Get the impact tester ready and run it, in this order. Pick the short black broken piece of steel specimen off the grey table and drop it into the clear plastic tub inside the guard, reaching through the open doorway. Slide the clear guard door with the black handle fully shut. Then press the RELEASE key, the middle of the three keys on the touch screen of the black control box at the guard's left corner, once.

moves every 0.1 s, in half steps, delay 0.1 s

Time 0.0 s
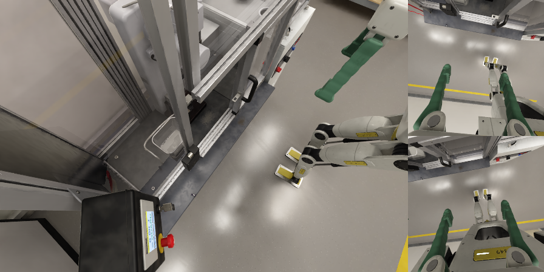C568 R616569383500600500560500580124e678491426 L569581317500600500560500580124e596499247

hold
R499508502 L499508502
R496526502498500499500e487526510 L499526502498500499500e502514507
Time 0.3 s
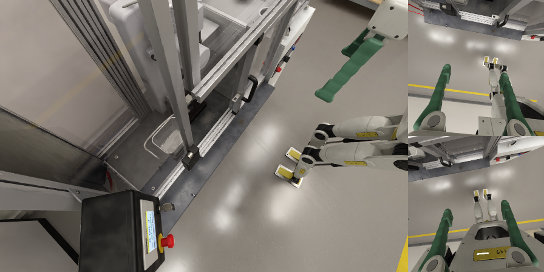C568 R616569383500600500560500580124e678491426 L569581317500600500560500580124e596499247

R496544502e473552520 L497544500e508530509
R499552502e464570525 L497550500e508544503
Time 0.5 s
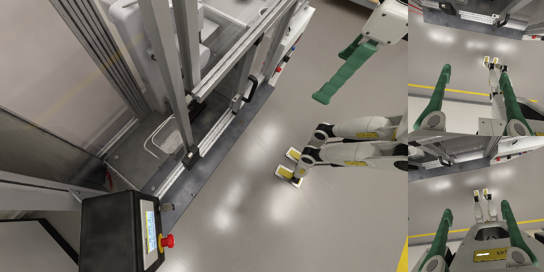C568 R615573383501600500560500580124e676493428 L569585317501600499560501580124e596500248

R499546502500500500500e469566524 L499542502e510542497
R498548503498500496500e474558518 L504534498e512540497
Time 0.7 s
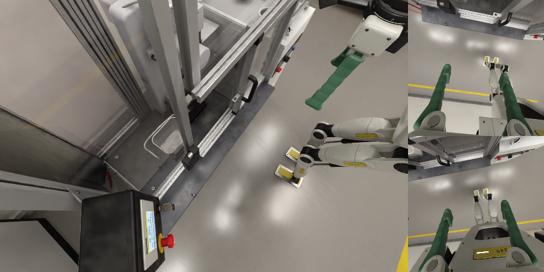C568 R615579384501600499560500580124e672500431 L569590318501600499560501580124e596505248

R499536502e487544508 L505520496502500501500e520532497
R500516500e496520499 L504504498e517514498
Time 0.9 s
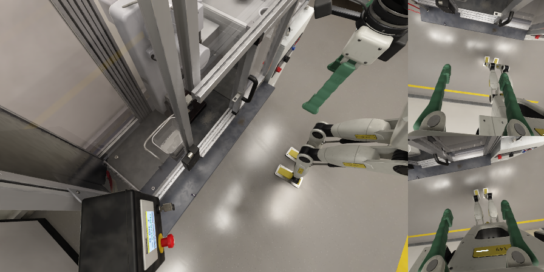C568 R615584384502600498560500580124e669507433 L569594317500600499559501580124e597509248

Re501502498 Le508500499
hold
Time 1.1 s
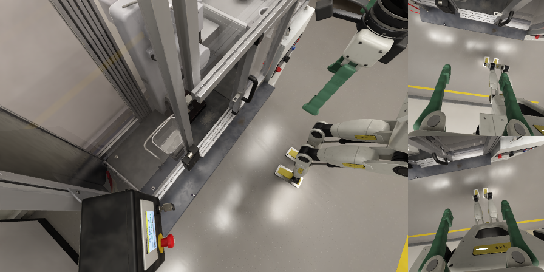C568 R615584384502600498560500580124e669510433 L569593317500600500560501580124e600512248

hold
L497502500
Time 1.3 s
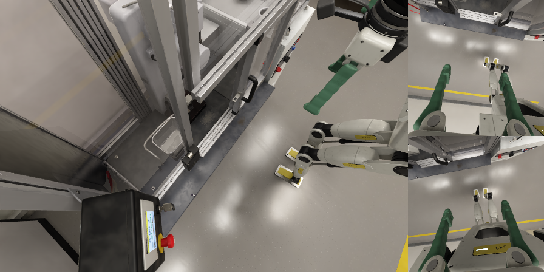C568 R615584384502600498560500580124e669509433 L570594317500600499560501580124e600511248

hold
L497502500502500501500
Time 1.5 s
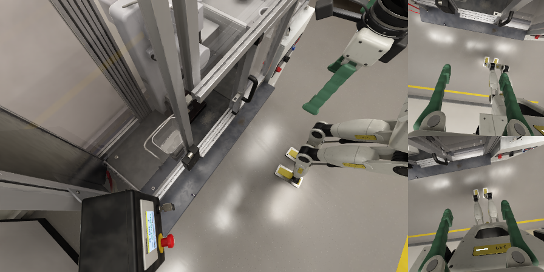C568 R615585384502600499560500580124e669509433 L569594317500600499560500580124e600511248

L493504502503502500500
L486506505504504501500
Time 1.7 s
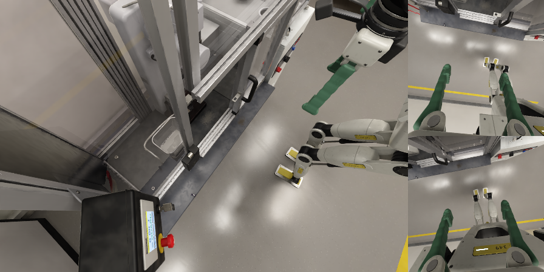C568 R615585384502600499560500580124e669509433 L569594317500600500560500580124e600511248

L480510507507504500500
L473514510509506502500
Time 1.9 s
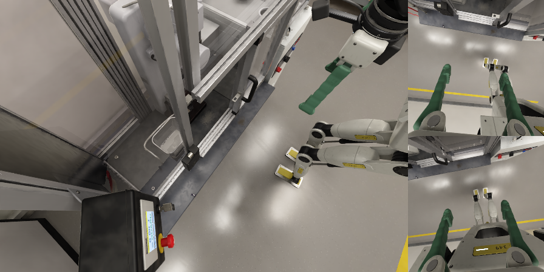C568 R615584384502600499560500580124e669509433 L567595318500600502561499579124e599512247

L468516513512508501500
L462518514512508501500e466532485
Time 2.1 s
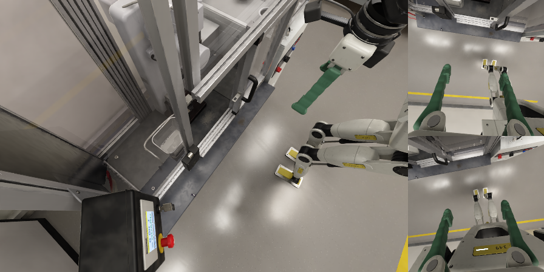C568 R615585384502600499560500580124e669510433 L564596319499600506563496578124e597514246

L456522512513508502500e462538481
L450528513515508504500e462542477
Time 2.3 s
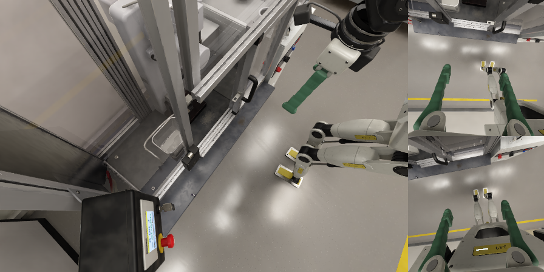C568 R615585384502600499560500580124e669510433 L560598321500599510565493575124e593517244

L446532515516508505500e462548477
L440536513516508505500e461554476
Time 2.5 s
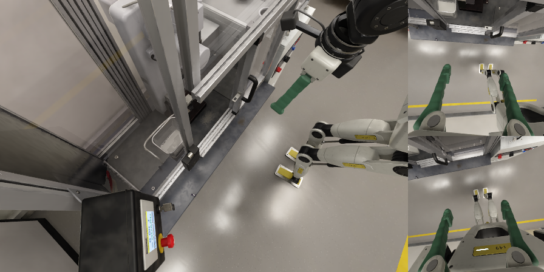C568 R615584384502600499560500580124e669509433 L554601322499599516568489573124e589521242

L437540511518506506500e462560474
L434546508517504508500e464564471
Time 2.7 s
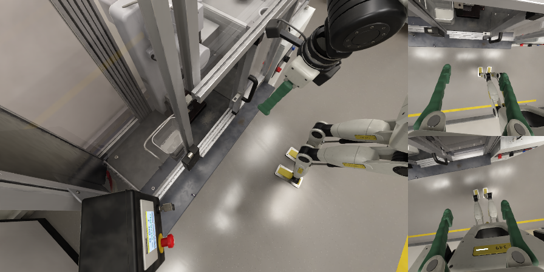C568 R615585384502600499560500580124e669510433 L548605323498597522570485570124e584527240

L432554504517504508500e466570472
L430560500516502509500e467576470
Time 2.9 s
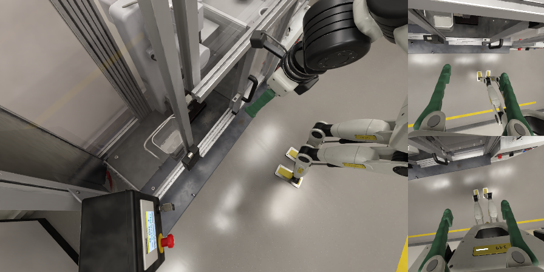C568 R615585384502600498560500580124e669510433 L541611324497596528572483567124e580534237

L429568495514500511500e470582470
L431576489514500511500e475584474
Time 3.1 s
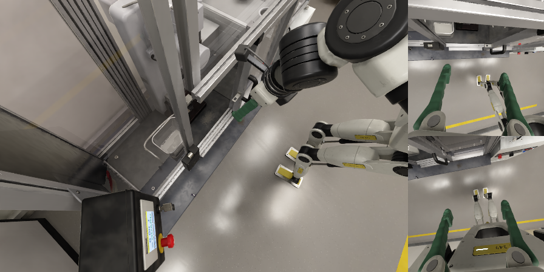C568 R615584384502600499560500580124e669510433 L533617324494594534573481566124e577542235

L433582483512498511500e482586471
L436588475509496512500e485590474
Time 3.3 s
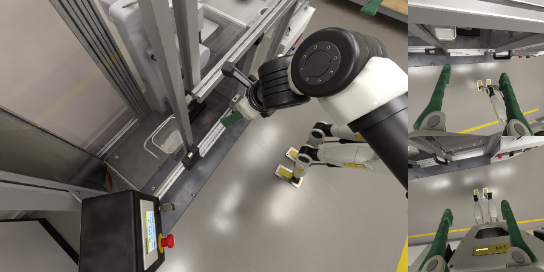C568 R615585384502600498560500580124e669510433 L526626322492592538574480565124e574550232

R500500500 L440596470506494509500e488592476
L448604463503492510500e495594476
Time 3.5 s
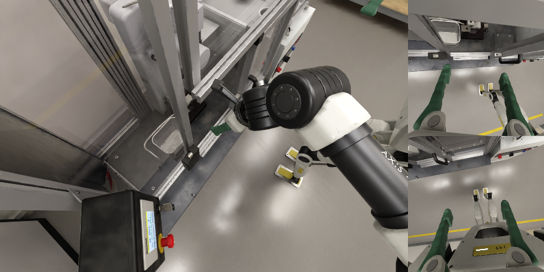C568 R615584384502600499560500580124e669509433 L519636320488590541573480565124e572560229

L457610458501492508500e501594478
L465610454498492509500e507592478
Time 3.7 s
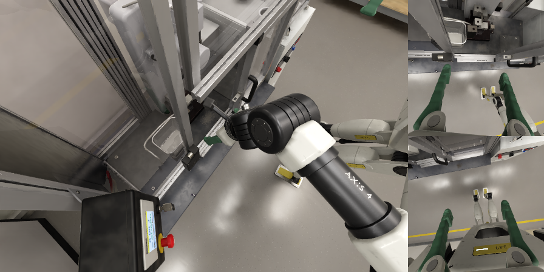C568 R615585384502600498560500580124e669510433 L513647315484590541572482567124e571569227

L473614450497492508500e512590481
L482616447494492505500e518586483
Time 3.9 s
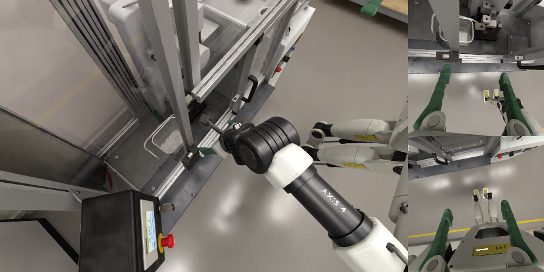C568 R615584384502600499560500580124e669509433 L510659310481590540571484569124e572579224

L492616444491492506500e518582486
L500612443489492504500e526580485
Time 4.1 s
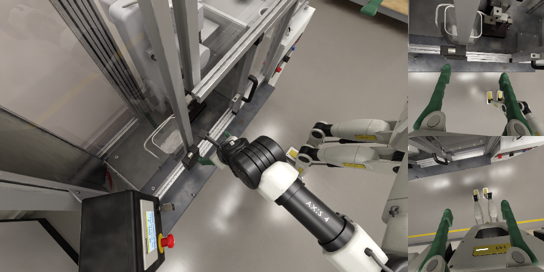C568 R615585384502600498560500580124e669510433 L508672304479590538569486571124e573588223

L510608443489492502500e526572489
L516602445489492502500e527564490
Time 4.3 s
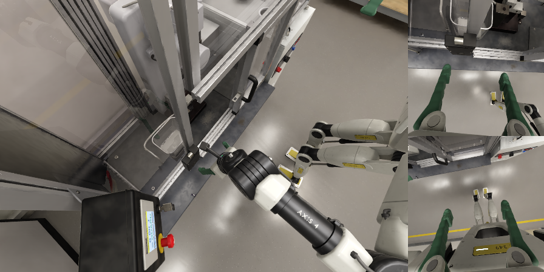C568 R615584384502600499560500580124e669510433 L509684298477591534567490573124e576596221

L522598447487494500500e529560492
L523586450488494499500e528552493
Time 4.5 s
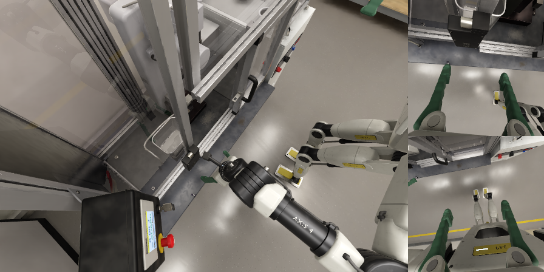C568 R615585384502600498560500580124e669510433 L511695292476593529566493575124e579603220

L525576456488496499500e528544493
L528570459488496499500e524536495
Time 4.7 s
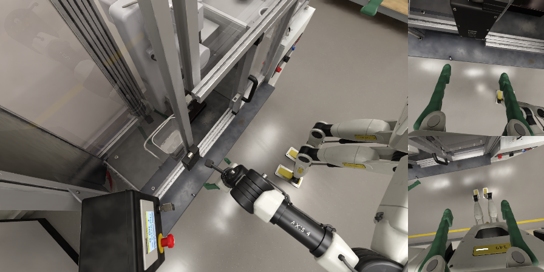C568 R615585384502600498560500580124e669510433 L513704287477594525564495577124e582609219

L528560463491498498500e522532497
L524548471492498497500e517524498
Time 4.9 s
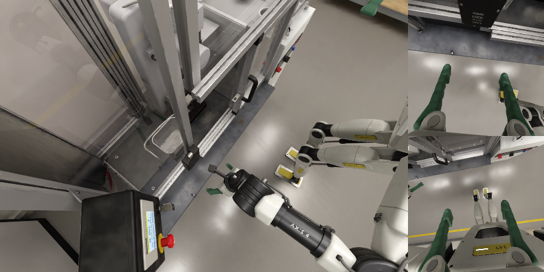C568 R615585384502600498560500580124e669510433 L516711283477595521563498577124e585613219

L520536477494498498500e513520500
L513526482496498499500e510516500
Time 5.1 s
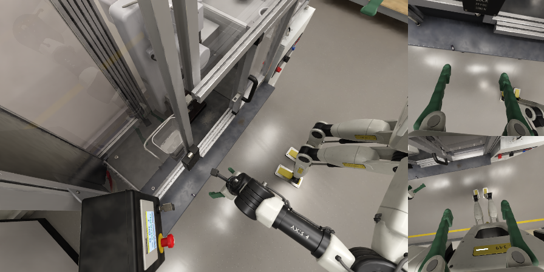C568 R615585384502600498560500580124e669510433 L519716280478596519563499578124e587616218

L509516492
L504506498497500500500
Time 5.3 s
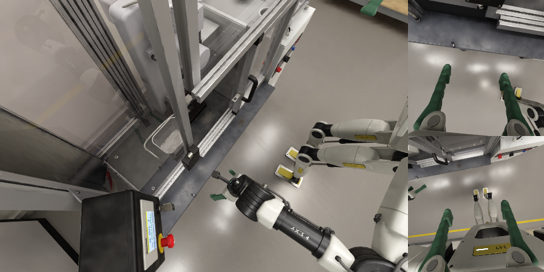C568 R615585384502600498560500580124e669510433 L520718278478596518563500578124e588618218

L501502498
hold
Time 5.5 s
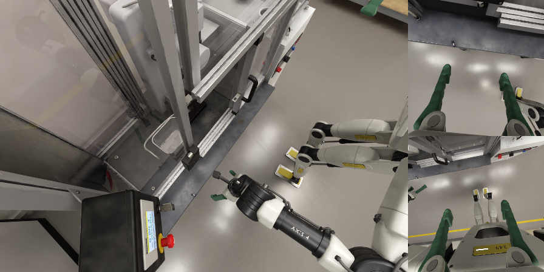C568 R615585384502600499560500580124e669510433 L520719278478596517563501578124e589618218

L500500500
L499500502500500500460
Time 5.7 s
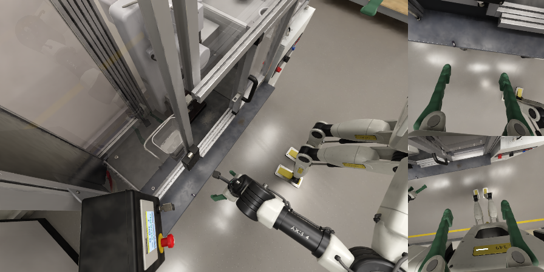C568 R615585384502600499560500580124e669510433 L520719278478596517563501578124e588618218

L491506498503496502460
L481516496505492506460
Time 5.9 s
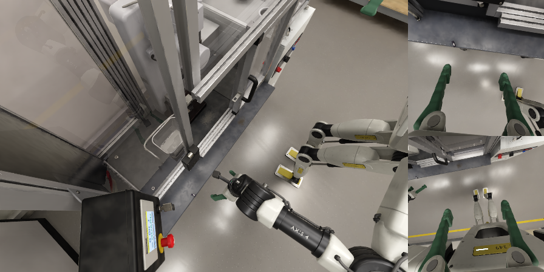C568 R615585384502600499560500580124e669510433 L520719278478596517563501578119e588618218

L465530494507486510462
L449542492509480514500
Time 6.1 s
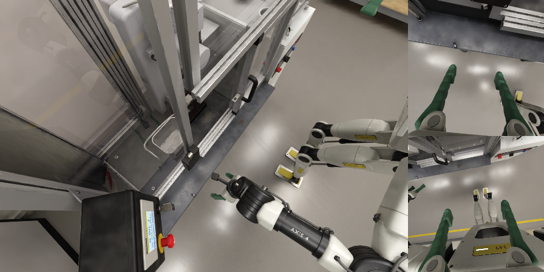C568 R615585384502600498560500580124e669510433 L517721277474595518560500580093e590620218

L438550489510474517500
L432554487510472520500
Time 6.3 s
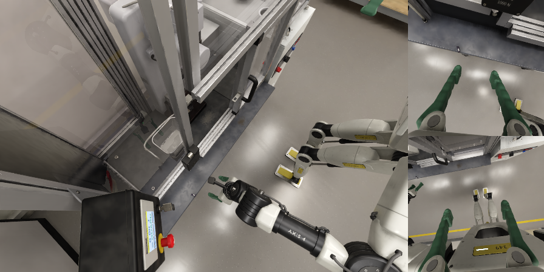C568 R615585384502600499560500580124e669510433 L511726276468593519553500585075e592625219

L431554489512472521500
L432554487509472522500
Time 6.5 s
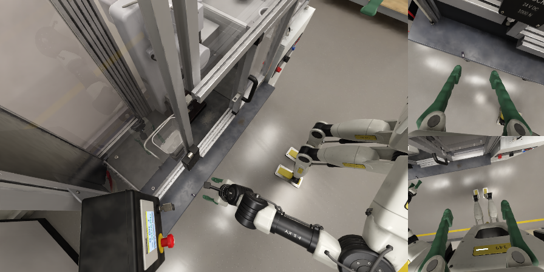C568 R615585384502600499560500580124e669510433 L504732275460590519544500590075e594632222

L440548487506476522500
L451540488506478519500
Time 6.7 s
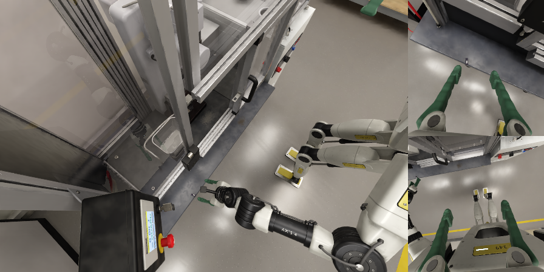C568 R615585384502600499560500580124e669510433 L497738274452586518535500594075e596639226

L463530492504484515500
L474520495502488511500
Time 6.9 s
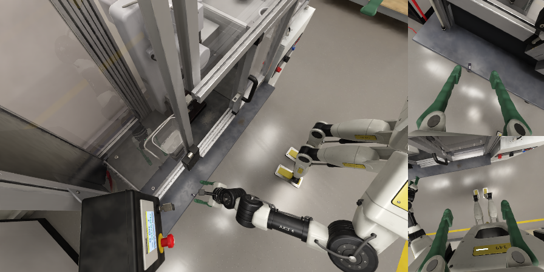C568 R615585384502600499560500580124e669510433 L492742273446582516528499596075e597645230

L485510496
hold
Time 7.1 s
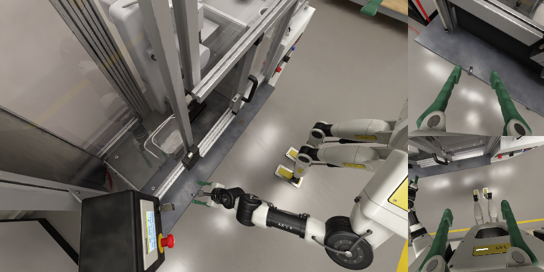C568 R615585384502600499560500580124e669510433 L490744272443581515525500597075e598648232

hold
hold
L490512497500496500460
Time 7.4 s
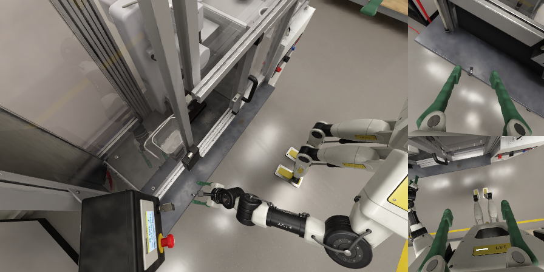C568 R615585384502600499560500580124e669510433 L490744272442580514524500597075e598649233

L480526493500492500460
L475538494500492500460
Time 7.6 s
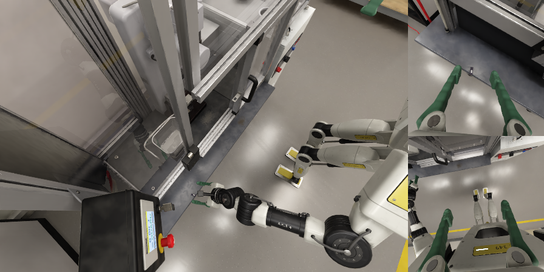C568 R615584384502600499560500580124e669510433 L489745272442580514523500597075e597649234

L476546495500492500460
L481546496500494500469
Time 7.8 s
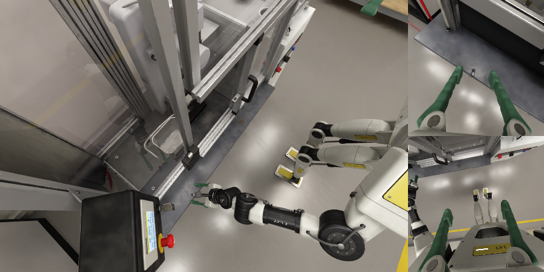C568 R615585384502600499560500580124e669510433 L486749271442580512520500598061e596652238

L487538498
L491528498
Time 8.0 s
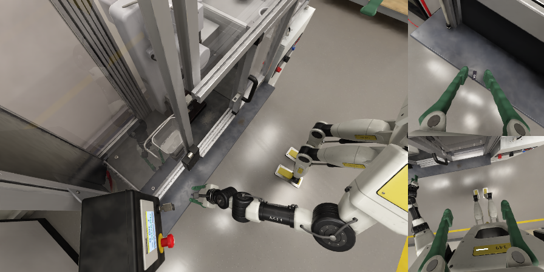C568 R615585384502600499560500580124e669510433 L484754271442580511518500598033e594654242

L494520501
hold
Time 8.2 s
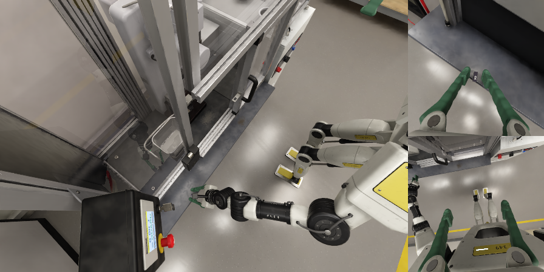C568 R615585384502600499560500580124e669510433 L483757270441580511518500598030e592656245

L500502500
L500502500500500500470
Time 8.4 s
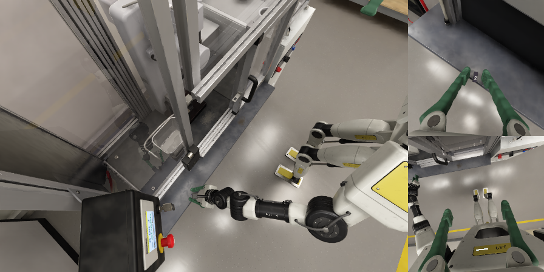C568 R615585384502600499560500580124e669510433 L483758270441580511518500598030e592656246

hold
hold
hold
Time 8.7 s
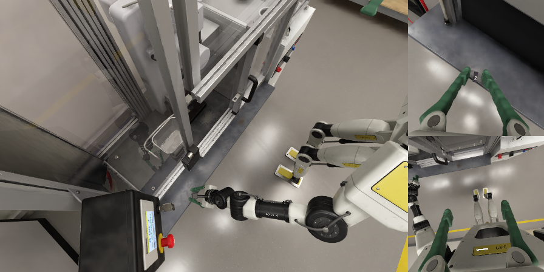C568 R615585384502600499560500580124e669510433 L483758270441580511518500598030e592656246

hold
hold
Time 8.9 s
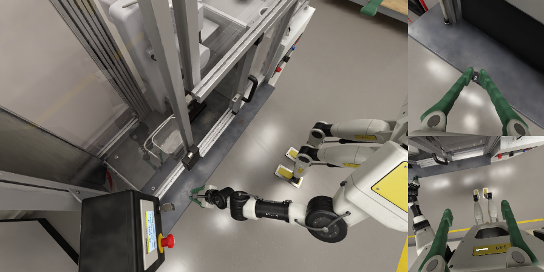C568 R615585384502600499560500580124e669510433 L483759270441580511518500598010e592656246

hold
hold
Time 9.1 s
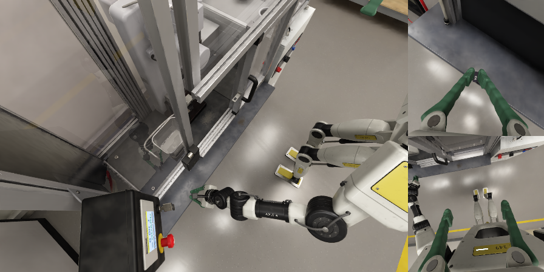C568 R615585384502600499560500580124e669510433 L483759270441580511518500598009e592656247

hold
hold
L504482498500500503500
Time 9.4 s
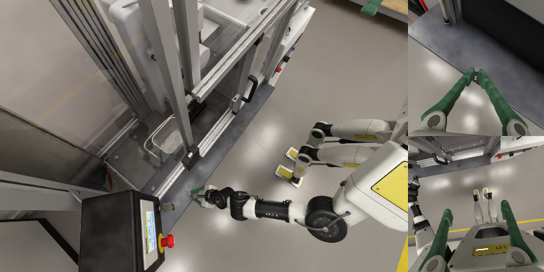C568 R615585384502600499560500580124e669510433 L483759270441580511518500598008e592656247

L508460499501502506500
L515436504502506511500
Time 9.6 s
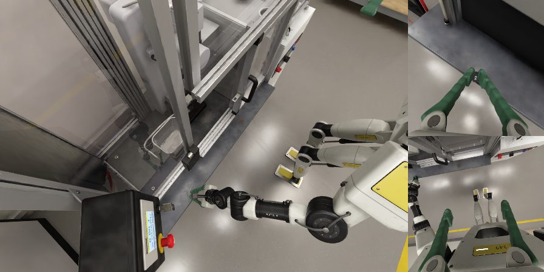C568 R614585384502600498560500580124e669510433 L483757270441580511518500598008e593656245

L522418514504510515500
L530410530504518518500e541458428
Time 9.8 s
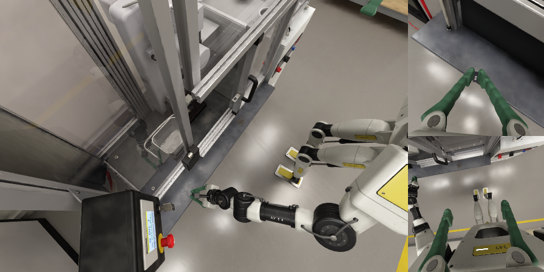C568 R615585384502600498560500580124e669510433 L484751271438578512519500598008e596654239

L532410547506524519500
L534418561508530519500
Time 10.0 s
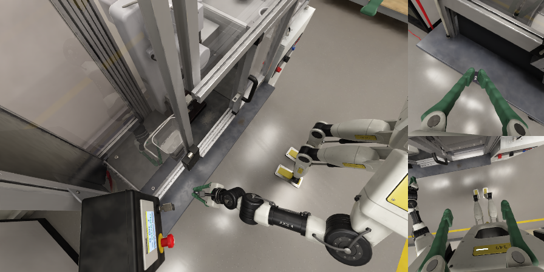C568 R615585384502600498560500580124e669510433 L488741273434574516525501597008e601650232

L536424569510530520500
L537428575510526520500
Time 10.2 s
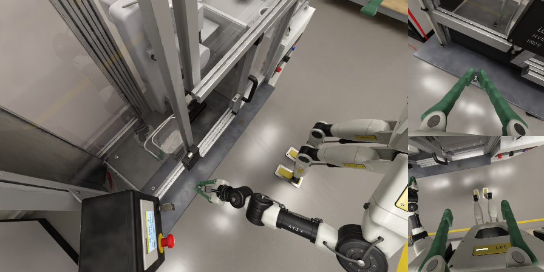C568 R615585384502600498560500580124e669510433 L491732280432569525535500594008e604645226

L536430579508520519500
L536432582510514517500
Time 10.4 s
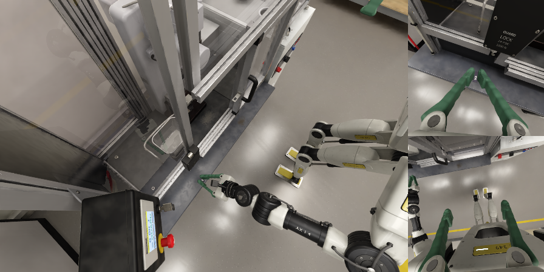C568 R615585384502600498560500580124e669510433 L495724288430563534544500590008e608643223

L536436582511508516500
L537438580509502514500e528518506
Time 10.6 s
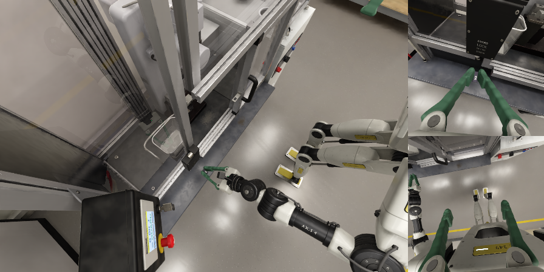C568 R615585384502600498560500580124e669510433 L499717297428557540549500587008e611643221

L536440582508498513500e526528515
L530440587508496513500e524542528
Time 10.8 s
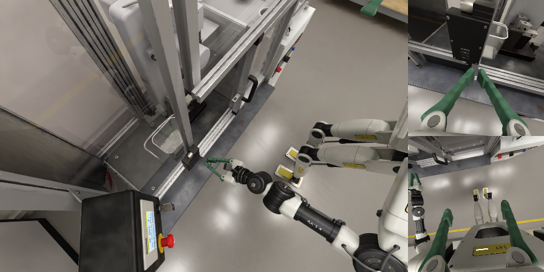C568 R615585384502600499560500580124e669510433 L503710305426552542549500587008e614644222

L520444590508494513500
L497448590504492511500
